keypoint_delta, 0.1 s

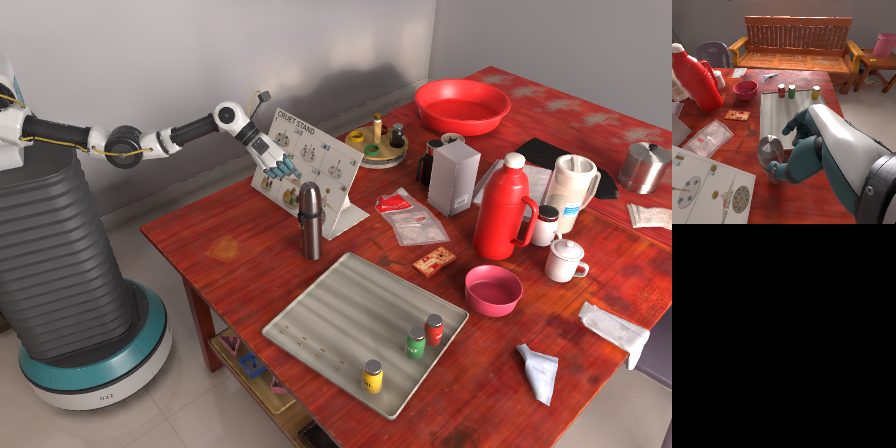R -120 806 1205, 51 81 29, 48 0 -88, 31, tips 15 15 124, 15 78 125, 6 44 74, -10 40 66, -22 39 60. Base. Camera 1124, 0 64 77, 100 0 0

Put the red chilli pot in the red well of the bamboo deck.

R500500501499500503503500495t500500500i500500500m500500500r500500500l501500499 B482489501
